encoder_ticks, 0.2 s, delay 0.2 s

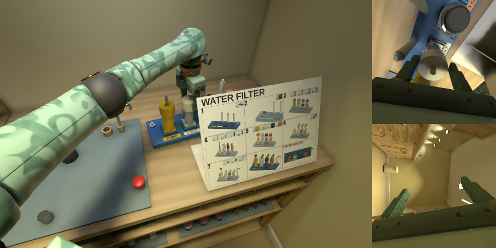R joints 5 21 -120 33 -64 109 -150, -191 -203 744, -79 54 29, 0 -47 88, 110. L joints 81 12 -62 42 102 -117 -155, 629 187 1011, 1 1 -100, -63 -77 -1, 65. Torso joints 386. Base. Camera 127 27 1425, 67 23 -71, 33 -94 0
2107,2287,683,2422,1320,3288,340,110,2970,2189,1338,2525,3203,715,282,65,386,0,0,2048

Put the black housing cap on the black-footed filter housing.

2107,2288,684,2424,1321,3285,342,110,3018,2274,1339,2664,3337,592,529,65,386,0,0,2048
